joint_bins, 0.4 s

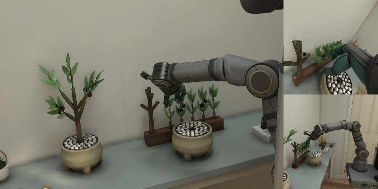R joints -1 17 29 87 -59 72 125, 561 78 181, 44 3 -90, 28 -95 11, 36, tips 13 15 104, 18 63 105, 3 64 105. Torso joints 383. Base. Camera -599 711 728, 85 -38 -36, -43 -90 -7

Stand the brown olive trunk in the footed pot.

106 145 123 127 105 134 204 115 128 128 128 128 128 128 128 128 128 128 128 128 128
